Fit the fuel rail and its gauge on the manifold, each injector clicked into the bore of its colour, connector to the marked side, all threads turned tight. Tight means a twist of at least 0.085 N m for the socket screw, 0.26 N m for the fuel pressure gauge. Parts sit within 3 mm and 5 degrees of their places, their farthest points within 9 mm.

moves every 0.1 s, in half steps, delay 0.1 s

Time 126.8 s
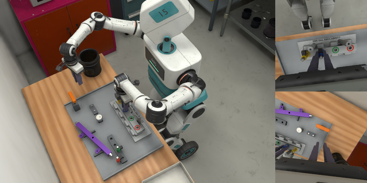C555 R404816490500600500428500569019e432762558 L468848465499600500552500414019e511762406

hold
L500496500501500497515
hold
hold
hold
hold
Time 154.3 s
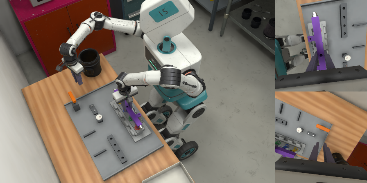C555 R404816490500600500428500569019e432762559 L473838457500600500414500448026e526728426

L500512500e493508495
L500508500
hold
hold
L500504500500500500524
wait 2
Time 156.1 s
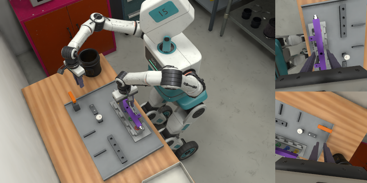C555 R406820487500600500430500571019e431764557 L473833457500600500414500448050e529728424

R541564450500512500500 L524456432500518500500e554522429
R541566450500512500500e502518462 L529478416500522500500e551550403
R540568453500510500500 L531490407500524500500e552562405
R531568462500508500500 L532496405499524498500e552570412
R522568474499508498500 L531496407499524498500e551568428
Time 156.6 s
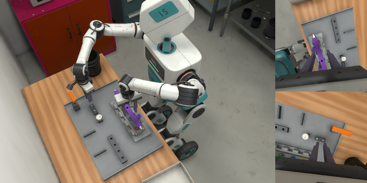C555 R417838473500600500438499579019e431769547 L479822439499600501407499464050e544735405

R510554485 L530496406499524498500e555556447
R503536496 L531496407499526498500e551558456
R502516499 L531494407497526499500e553554464
R500504500 L532496405498524501500e551544476
L531494407498524501500
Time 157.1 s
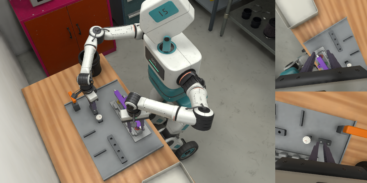C555 R420851470501600500441500581019e431775544 L487821413500600501401500487050e559753389

L531494407497524499500
L530494406499524498500
R500500500 L529496408499526498500
L528496411497524499500
L527494416498522501500e520512498
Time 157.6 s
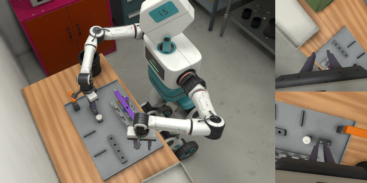C555 R420851470501600500441500581019e431775544 L496819387500600501401500510050e570763385

L520496436498518501500
L513496461497512499500
L505498481
hold
hold
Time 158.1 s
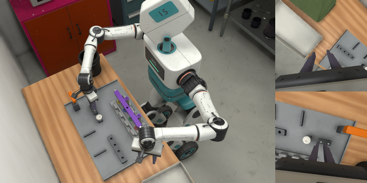C555 R420851470501600500441500581019e431775544 L501818372500600500403500524050e574765385

L500500500500500500500
L500500500
R500502500
R500512500
R500524500
R500532500
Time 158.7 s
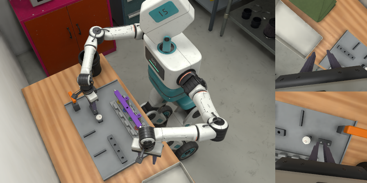C555 R420853470501600500441500581019e431776544 L501818372500600500403500524050e573765385

R502536499
R502534499
R500528500
R500516500
hold
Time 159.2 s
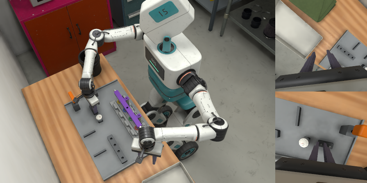C555 R420861470501600500441500581019e430780543 L501818372500600500403500524050e573765385

R500500500
R498498501500500500497
R500500500500500500496
R500500500
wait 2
R500500500500500500497
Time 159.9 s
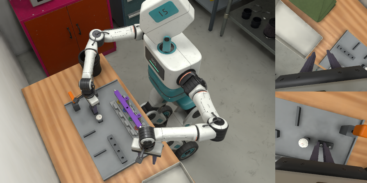C555 R420861470500600500441500581015e430780543 L501818372500600500403500524050e573765385

hold
R500500500500500500497
hold
R500500500500500500497
hold
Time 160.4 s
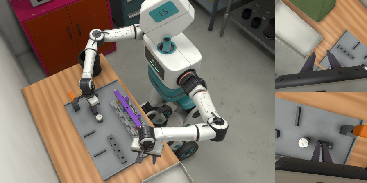C555 R420861470500600500441500581009e430780543 L501818372500600500403500524050e573765385

hold
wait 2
R500484500
R500466500
R499440498
R500418500
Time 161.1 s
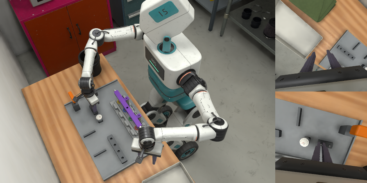C555 R420858470500600500441500581008e430779543 L501818372500600500403500524050e573765385

R508406498
R516406496
R536414487500502500500e517448490
R556428481e520452482
R574450477501502502500
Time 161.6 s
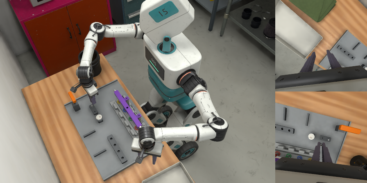C555 R424834468500600500441501581008e433767543 L501818372500600500403500524050e573765385

R586472473500504500500
R591488470
R594496468502502499500
R595502470502504499500
R595502470499504498500
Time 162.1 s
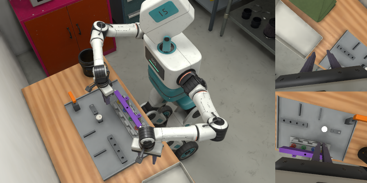C555 R448826461500600500444500583008e439760535 L501818372500600500403500524050e573765385

R595500470499504498500
R595500470
R594502468500502500500e540486453
R591502470500504500500
R581506473499504498500
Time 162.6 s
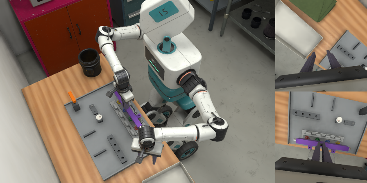C555 R474826452500600500446499584008e448757522 L501818372500600500403500524050e573765385

R570514477
R542522486
R518524495
R503516498
R500506500
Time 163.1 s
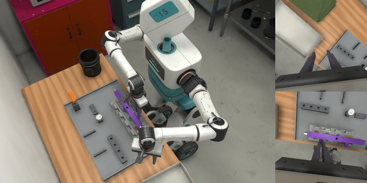C555 R489830447500600500448500585008e454758513 L501818372500600500403500524050e573765385

hold
hold
R498506501
R498512501501500502500
R499516498
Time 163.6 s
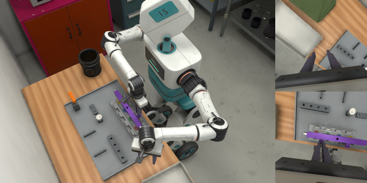C555 R489832447500600500448500585008e454759513 L501818372500600500403500524050e573765385

R501518497503498501500
R500518500
R500518500500500500500
R500518500
R500514500
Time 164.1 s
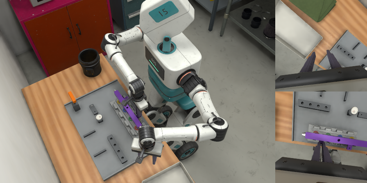C555 R489837447499600501447499585008e454761512 L501818372500600500403500524050e573765385

R500508500
hold
hold
R498500501500500500511
hold
hold
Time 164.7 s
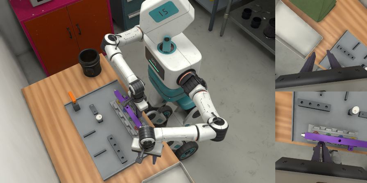C555 R489838447500600501447499585008e454762512 L501818372500600500403500524050e573765385

R500500500
hold
hold
R502484499
R498466501
R480452509
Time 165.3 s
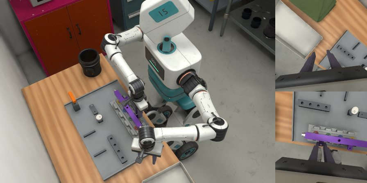C555 R489836447500600501447499585019e454761512 L501818372500600500403500524050e573765385

R457450517
R431466529e470484544
R413488537e459494555
R405500539e456504557
R403502540
